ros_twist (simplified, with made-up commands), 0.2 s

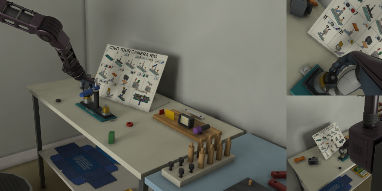R 533 -218 64, 0 -1 -100, 99 13 -1, 25, tips 13 21 105, 20 58 106, 6 58 105, -9 33 55, -18 33 50. Base. Camera -222 -1622 636, 59 73 -34, 79 -62 3

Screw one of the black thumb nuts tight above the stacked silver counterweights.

twist: {linear: {x: 0.004, y: 0.003, z: -0.001}, angular: {x: 0.04, y: -0.01, z: 0.17}}
gripper: {position: 0.021}
thumb: {thumb_x: -0.002, thumb_y: -0.006, thumb_z: 0.000}
index: {index_x: 0.000, index_y: 0.003, index_z: 0.001}
middle: {middle_x: 0.000, middle_y: -0.004, middle_z: 0.005}
ring: {ring_x: 0.000, ring_y: 0.000, ring_z: 0.000}
little: {little_x: 0.000, little_y: 0.000, little_z: 0.000}
cmd_vel: {linear: {x: 0.000, y: 0.000}, angular: {z: 0.00}}
